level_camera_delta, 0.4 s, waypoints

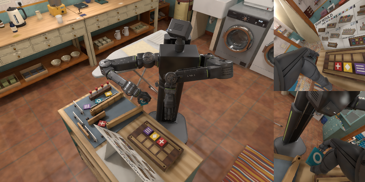R 28 964 887, 0 100 0, 94 0 33, 49, tips 12 8 104, 20 69 105, 5 69 105, -8 35 47, -18 35 43. L 156 843 695, 0 100 0, 8 0 100, 81, tips 13 10 103, 18 -89 104, 3 -90 105, -11 -90 102, -24 -88 86. Base. Camera 1936, -1 70 72, 100 2 0

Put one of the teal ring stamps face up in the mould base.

R501500500500500500485t501523496i499487499m500488498r500499501l501499501 L501500500 B547545504
